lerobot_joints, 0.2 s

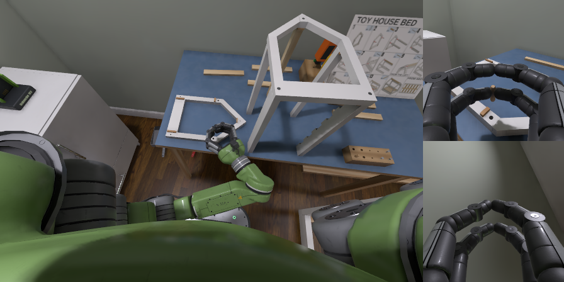R joints 65 28 73 76 127 -71 17, 368 -321 742, 66 56 50, -38 -33 87, 0, tips 19 -9 146, 18 4 146, -18 7 146, -18 -6 146. L joints -68 -17 34 84 -40 -138 -137, 402 40 104, 76 65 -3, 65 -76 3, 0, tips 19 8 130, 18 -6 130, -18 -9 131, -18 9 131. Torso joints 569. Base. Camera 93 6 634, 44 6 -90, 13 -99 0
{"right_j1.pos": 65.3, "right_j2.pos": 28.3, "right_j3.pos": 72.8, "right_j4.pos": 76.4, "right_j5.pos": 126.5, "right_j6.pos": -71.4, "right_j7.pos": 17.1, "right_grip.pos": 0, "right_thumb_x.pos": 18.6, "right_thumb_y.pos": -8.8, "right_thumb_z.pos": 146.0, "right_index_x.pos": 18.4, "right_index_y.pos": 4.2, "right_index_z.pos": 146.3, "right_middle_x.pos": -18.4, "right_middle_y.pos": 6.8, "right_middle_z.pos": 145.9, "right_ring_x.pos": -18.4, "right_ring_y.pos": -6.3, "right_ring_z.pos": 145.9, "left_j1.pos": -67.8, "left_j2.pos": -16.7, "left_j3.pos": 34.5, "left_j4.pos": 83.8, "left_j5.pos": -39.6, "left_j6.pos": -138.1, "left_j7.pos": -137.1, "left_grip.pos": 0, "left_thumb_x.pos": 18.5, "left_thumb_y.pos": 7.7, "left_thumb_z.pos": 129.9, "left_index_x.pos": 18.4, "left_index_y.pos": -5.9, "left_index_z.pos": 129.5, "left_middle_x.pos": -18.4, "left_middle_y.pos": -9.4, "left_middle_z.pos": 131.1, "left_ring_x.pos": -18.4, "left_ring_y.pos": 8.9, "left_ring_z.pos": 131.1, "t1.pos": 568.8, "forward.pos": 0.0, "left.pos": 0.0, "turn_left.pos": 0.0}

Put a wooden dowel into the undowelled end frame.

{"right_j1.pos": 65.3, "right_j2.pos": 28.3, "right_j3.pos": 72.8, "right_j4.pos": 76.4, "right_j5.pos": 126.6, "right_j6.pos": -71.4, "right_j7.pos": 17.1, "right_grip.pos": 0, "right_thumb_x.pos": 18.6, "right_thumb_y.pos": -6.3, "right_thumb_z.pos": 145.1, "right_index_x.pos": 18.4, "right_index_y.pos": 1.3, "right_index_z.pos": 144.3, "right_middle_x.pos": -18.4, "right_middle_y.pos": 3.4, "right_middle_z.pos": 144.7, "right_ring_x.pos": -18.4, "right_ring_y.pos": -2.5, "right_ring_z.pos": 144.2, "left_j1.pos": -67.6, "left_j2.pos": -15.7, "left_j3.pos": 31.7, "left_j4.pos": 79.6, "left_j5.pos": -41.8, "left_j6.pos": -136.8, "left_j7.pos": -134.6, "left_grip.pos": 0, "left_thumb_x.pos": 18.5, "left_thumb_y.pos": 7.2, "left_thumb_z.pos": 128.9, "left_index_x.pos": 18.4, "left_index_y.pos": -4.6, "left_index_z.pos": 128.6, "left_middle_x.pos": -18.4, "left_middle_y.pos": -4.9, "left_middle_z.pos": 128.9, "left_ring_x.pos": -18.4, "left_ring_y.pos": 5.0, "left_ring_z.pos": 129.0, "t1.pos": 568.8, "forward.pos": 0.2, "left.pos": -0.1, "turn_left.pos": 0.0}
